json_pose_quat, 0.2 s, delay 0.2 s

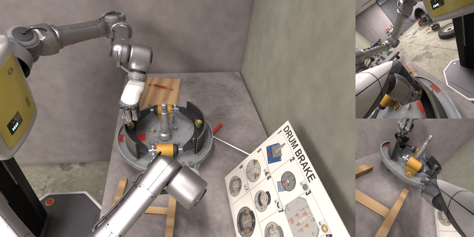R 632 -194 79, 0 1 -100, 17 99 1, 39, tips 31 105 101, 29 155 105, 5 165 111, -19 156 105. L 455 79 165, 0 0 -100, 31 95 0, 4, tips 16 -37 135, 16 -68 137, 7 -47 80, -11 -43 71. Base. Camera 583 -664 804, 5 76 -65, 100 -6 0
{"right": {"position": [0.632, -0.194, 0.079], "rotation": [0.002, 0.084, 0.996, 0.005], "gripper": 0.039, "thumb": [0.031, 0.105, 0.101], "index": [0.029, 0.155, 0.105], "middle": [0.005, 0.165, 0.111], "ring": [-0.019, 0.156, 0.105]}, "left": {"position": [0.455, 0.079, 0.165], "rotation": [0.001, -0.156, -0.988, 0.000], "gripper": 0.004, "thumb": [0.016, -0.037, 0.135], "index": [0.016, -0.068, 0.137], "middle": [0.007, -0.047, 0.080], "ring": [-0.011, -0.043, 0.071]}, "base": [0.000, 0.000, 0.000]}

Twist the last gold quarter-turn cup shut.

{"right": {"position": [0.632, -0.195, 0.078], "rotation": [0.000, 0.085, 0.996, 0.001], "gripper": 0.037, "middle": [0.004, 0.162, 0.114], "ring": [-0.019, 0.156, 0.106]}, "left": {"position": [0.522, 0.127, 0.181], "rotation": [0.003, -0.038, -0.999, -0.001], "gripper": 0.000, "thumb": [0.016, -0.041, 0.134], "index": [0.017, -0.062, 0.136], "ring": [-0.011, -0.044, 0.071]}}
